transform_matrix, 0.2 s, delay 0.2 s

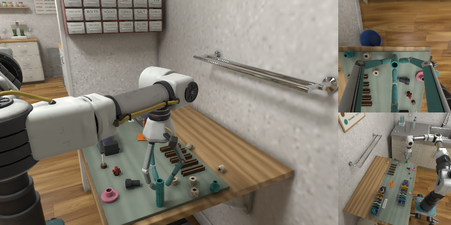R 427 -424 874, 0 0 -100, -86 50 0, 32, tips 0 -22 199, 19 11 199, -19 11 199. Base. Camera 185 -972 1332, 41 83 -38, 90 -44 0
matrix: -0.502 -0.865 -0.004 0.427 -0.865 0.502 0.000 -0.424 0.002 0.003 -1.000 0.874; gripper: 0.032; thumb: 0.000 -0.022 0.199; index: 0.019 0.011 0.199; middle: -0.019 0.011 0.199
base: 0.000 0.000 0.000

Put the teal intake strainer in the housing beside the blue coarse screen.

matrix: -0.502 -0.865 -0.003 0.427 -0.865 0.502 0.001 -0.424 0.001 0.003 -1.000 0.872; gripper: 0.020; thumb: 0.000 -0.016 0.199; index: 0.014 0.008 0.199; middle: -0.013 0.008 0.199
